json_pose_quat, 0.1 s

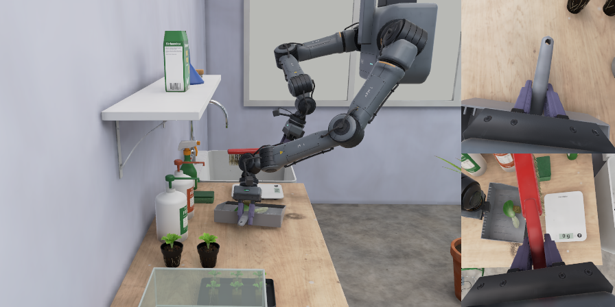R 405 18 221, 43 5 -90, 11 -99 -1, 26. L 546 284 41, 9 49 -87, 98 -18 0, 26. Base. Camera 541 1695 688, 4 -96 -27, -100 -4 -1
{"right": {"position": [0.405, 0.018, 0.221], "rotation": [0.016, -0.974, -0.054, -0.221], "gripper": 0.026}, "left": {"position": [0.546, 0.284, 0.041], "rotation": [0.166, -0.743, -0.619, -0.196], "gripper": 0.026}, "base": [0.000, 0.000, 0.000]}

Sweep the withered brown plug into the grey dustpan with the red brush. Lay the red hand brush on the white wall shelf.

{"right": {"position": [0.410, -0.007, 0.266], "rotation": [0.021, -0.971, -0.088, -0.220], "gripper": 0.000}, "left": {"position": [0.553, 0.291, 0.041], "rotation": [0.145, -0.789, -0.559, -0.208], "gripper": 0.000}}
